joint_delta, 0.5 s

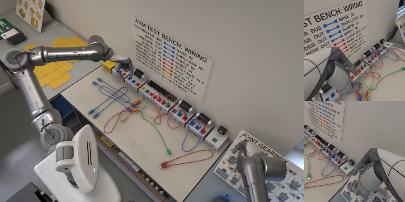R joints 102 99 -91 120 116 -46 22, 561 -330 1123, -13 32 -94, 93 37 0, 11, tips 15 31 134, 16 70 135, 7 47 81, -11 43 71. L joints 107 99 -97 120 118 -45 20, 562 329 1123, -13 -32 -94, -93 37 0, 13, tips 15 -30 134, 17 -71 135, 7 -47 80, -11 -44 71. Torso joints 680. Base. Camera 11 -371 2058, 44 42 -79, 69 -73 0

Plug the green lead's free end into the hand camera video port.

R498502499497504500494501t500500500i499500500m500500500r500500500 L502498500502496500506500t500500500i500501500m500500500r500500500 B500633500
